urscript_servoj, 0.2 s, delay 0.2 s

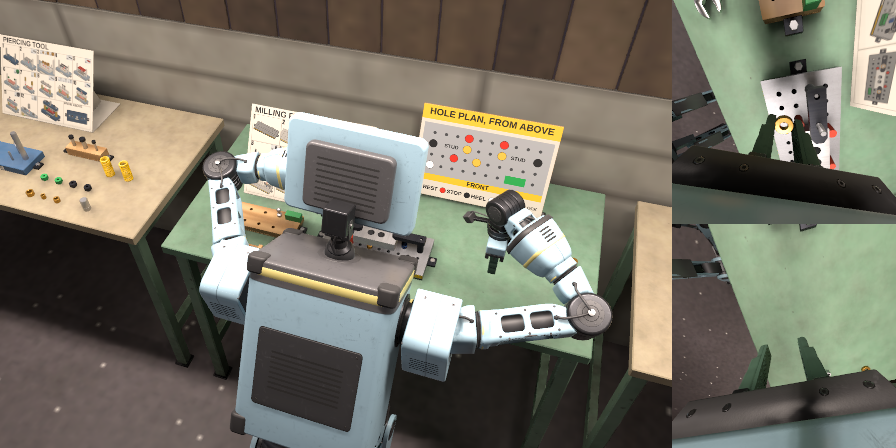R joints 132 74 -76 127 108 -108 -34, 376 -342 167, 0 -1 -100, 100 0 0, 39. L joints 132 36 -87 117 -77 94 -31, 426 123 119, -1 0 -100, 92 -39 -1, 23. Torso joints 351. Base. Camera -751 -342 1468, 64 25 -73, 33 -94 -4
servoj([2.3107, 1.2949, -1.3260, 2.2131, 1.8785, -1.8868, -0.5971]) # right
rq_move(165) # right
servoj([2.3084, 0.6236, -1.5250, 2.0453, -1.3495, 1.6416, -0.5409]) # left
rq_move(201) # left
set_torso([0.351])
set_base([0.000, 0.000, 0.0000])

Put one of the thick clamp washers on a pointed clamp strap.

servoj([2.3128, 1.2944, -1.3243, 2.2127, 1.8807, -1.8882, -0.5959]) # right
servoj([2.3263, 0.4969, -1.5575, 1.8133, -1.3612, 1.6370, -0.2619]) # left
rq_move(253) # left
